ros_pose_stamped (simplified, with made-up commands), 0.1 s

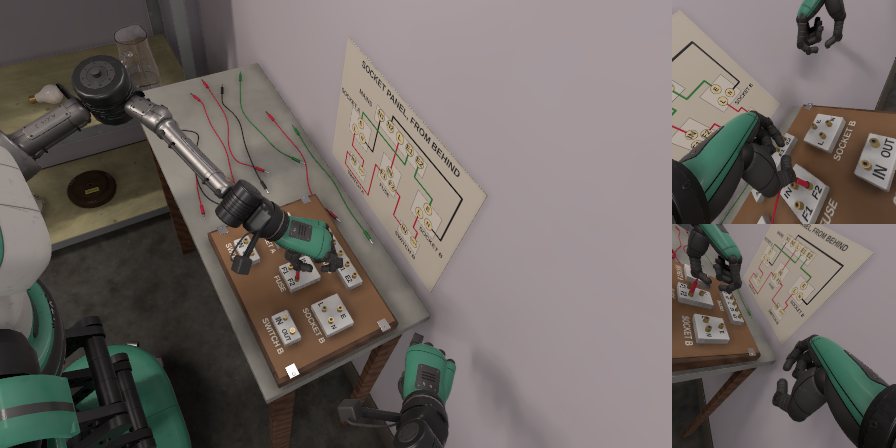R 639 -336 115, 23 22 -95, 67 67 32, 5, tips 18 32 106, 18 62 108, 6 43 74, -10 40 66, -22 40 59. L 592 -94 97, 20 -10 -97, -80 56 -22, 6, tips 18 -32 107, 18 -61 108, 6 -44 74, -10 -40 66, -21 -39 60. Base. Camera 332 -466 900, 35 46 -82, 87 -48 10
right_pose: {position: {x: 0.6388, y: -0.3359, z: 0.1150}, orientation: {x: 0.380, y: 0.911, z: 0.149, w: 0.062}}
right_gripper: {position: 0.0052}
right_thumb: {thumb_x: 0.0178, thumb_y: 0.0324, thumb_z: 0.1065}
right_index: {index_x: 0.0181, index_y: 0.0618, index_z: 0.1077}
right_middle: {middle_x: 0.0061, middle_y: 0.0433, middle_z: 0.0742}
right_ring: {ring_x: -0.0100, ring_y: 0.0402, ring_z: 0.0663}
right_little: {little_x: -0.0216, little_y: 0.0396, little_z: 0.0594}
left_pose: {position: {x: 0.5922, y: -0.0936, z: 0.0970}, orientation: {x: -0.460, y: 0.880, z: -0.090, w: 0.068}}
left_gripper: {position: 0.0056}
left_thumb: {thumb_x: 0.0177, thumb_y: -0.0321, thumb_z: 0.1065}
left_index: {index_x: 0.0179, index_y: -0.0614, index_z: 0.1079}
left_middle: {middle_x: 0.0064, middle_y: -0.0440, middle_z: 0.0743}
left_ring: {ring_x: -0.0100, ring_y: -0.0400, ring_z: 0.0664}
left_little: {little_x: -0.0213, little_y: -0.0390, little_z: 0.0598}
base: {forward: 0.0000, left: 0.0000, turn_left: 0.000}

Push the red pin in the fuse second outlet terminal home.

right_pose: {position: {x: 0.6388, y: -0.3356, z: 0.1149}, orientation: {x: 0.380, y: 0.911, z: 0.149, w: 0.062}}
right_gripper: {position: 0.0053}
right_thumb: {thumb_x: 0.0173, thumb_y: 0.0327, thumb_z: 0.1062}
right_index: {index_x: 0.0180, index_y: 0.0620, index_z: 0.1078}
right_middle: {middle_x: 0.0061, middle_y: 0.0441, middle_z: 0.0742}
right_ring: {ring_x: -0.0100, ring_y: 0.0407, ring_z: 0.0661}
right_little: {little_x: -0.0214, little_y: 0.0396, little_z: 0.0594}
left_pose: {position: {x: 0.5929, y: -0.0928, z: 0.0945}, orientation: {x: -0.460, y: 0.881, z: -0.090, w: 0.068}}
left_gripper: {position: 0.0049}
left_thumb: {thumb_x: 0.0170, thumb_y: -0.0328, thumb_z: 0.1064}
left_index: {index_x: 0.0181, index_y: -0.0618, index_z: 0.1080}
left_middle: {middle_x: 0.0063, middle_y: -0.0440, middle_z: 0.0749}
left_ring: {ring_x: -0.0100, ring_y: -0.0406, ring_z: 0.0669}
left_little: {little_x: -0.0207, little_y: -0.0391, little_z: 0.0590}
